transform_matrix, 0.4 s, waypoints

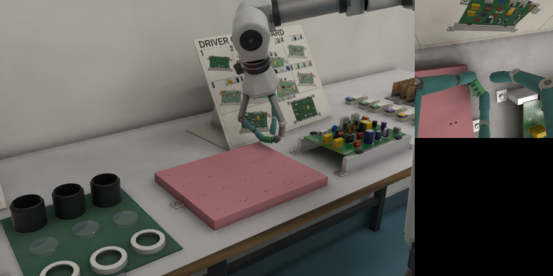R 415 -529 43, -5 -37 -93, -85 -48 24, 23, tips 0 -19 200, 14 8 199, -16 10 199. Base. Camera 47 425 457, 46 -80 -38, -87 -50 0
matrix: 0.531 -0.846 -0.050 0.415 -0.796 -0.478 -0.373 -0.529 0.291 0.237 -0.927 0.043; gripper: 0.023; thumb: 0.000 -0.019 0.200; index: 0.014 0.008 0.199; middle: -0.016 0.010 0.199
base: 0.000 0.000 0.000

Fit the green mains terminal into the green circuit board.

matrix: 0.156 -0.953 -0.261 0.371 -0.841 0.010 -0.541 -0.523 0.518 0.304 -0.800 0.047; gripper: 0.021; thumb: 0.000 -0.018 0.198; index: 0.014 0.009 0.198; middle: -0.015 0.008 0.198
